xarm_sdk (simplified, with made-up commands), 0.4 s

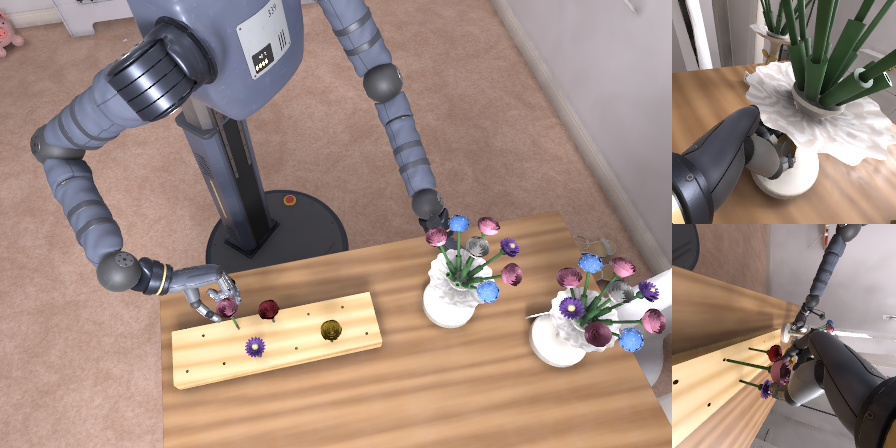R 258 -390 172, 69 -13 -71, 18 98 -1, 23, tips 15 20 124, 15 71 125, 6 44 71, -9 40 63, -21 39 57. L 632 -57 42, 23 -73 -64, -95 -31 0, 9, tips 14 -29 123, 16 -60 125, 7 -46 62, -10 -43 56, -22 -42 51. Base. Camera 641 -549 1095, -28 42 -86, 84 55 -1
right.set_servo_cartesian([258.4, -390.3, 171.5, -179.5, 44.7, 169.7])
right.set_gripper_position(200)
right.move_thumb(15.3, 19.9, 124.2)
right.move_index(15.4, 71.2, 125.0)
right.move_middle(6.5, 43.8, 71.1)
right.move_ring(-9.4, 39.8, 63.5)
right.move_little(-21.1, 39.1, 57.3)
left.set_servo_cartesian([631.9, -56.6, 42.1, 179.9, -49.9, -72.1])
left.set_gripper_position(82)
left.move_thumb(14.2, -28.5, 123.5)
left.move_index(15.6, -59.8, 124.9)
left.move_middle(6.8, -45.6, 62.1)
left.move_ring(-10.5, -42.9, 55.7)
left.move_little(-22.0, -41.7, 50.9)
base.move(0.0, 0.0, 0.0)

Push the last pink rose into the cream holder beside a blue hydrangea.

right.set_servo_cartesian([283.9, -376.2, 260.2, -186.0, 44.2, 166.2])
right.set_gripper_position(52)
right.move_thumb(16.0, 28.9, 122.6)
right.move_index(16.4, 62.5, 123.2)
right.move_middle(6.5, 43.9, 66.3)
right.move_ring(-9.9, 39.8, 58.6)
right.move_little(-20.3, 39.7, 54.2)
left.set_servo_cartesian([631.7, -56.4, 43.4, 179.8, -49.9, -72.1])
left.set_gripper_position(0)
left.move_thumb(19.2, -48.2, 116.9)
left.move_index(18.7, -40.9, 117.9)
left.move_middle(6.8, -45.7, 62.1)
left.move_ring(-10.7, -43.1, 55.3)
left.move_little(-21.2, -40.8, 51.8)
base.move(0.2, 0.0, 0.0)
